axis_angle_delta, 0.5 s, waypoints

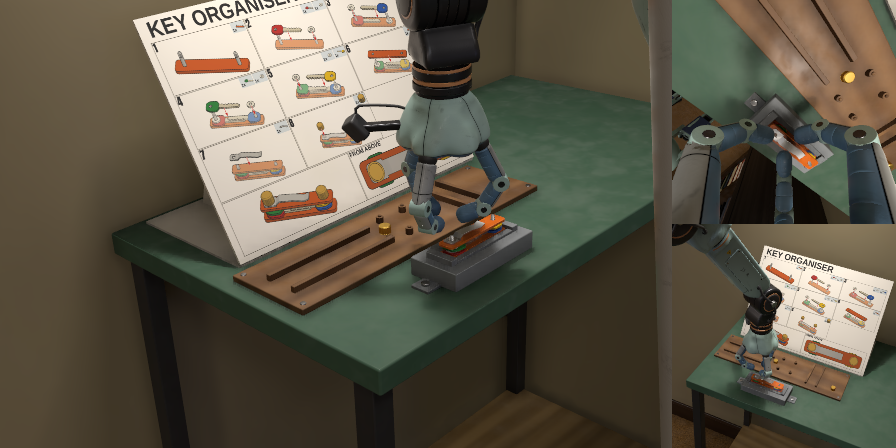R 426 -224 57, 2 -2 -100, 28 -96 3, 25, tips 0 -21 133, 18 10 133, -18 10 133. Base. Camera -171 484 495, 67 -61 -43, -70 -71 -6

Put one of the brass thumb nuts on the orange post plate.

position: 4.3 -0.6 0.3; rotation: -0.01 0.01 1.00 54.3; gripper: 2.6; thumb: 0.0 0.0 0.0; index: 0.0 0.0 0.0; middle: 0.0 0.0 0.0
